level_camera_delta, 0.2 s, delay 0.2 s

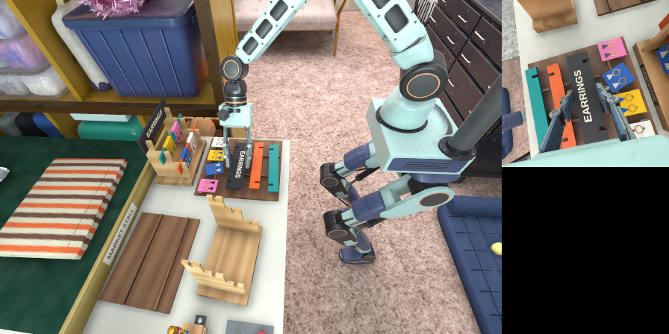R -84 605 527, -6 89 -44, -99 0 13, 50. Base. Camera 642, -5 77 63, 100 7 0

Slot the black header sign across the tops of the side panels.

R500480500500500500490 B500500500
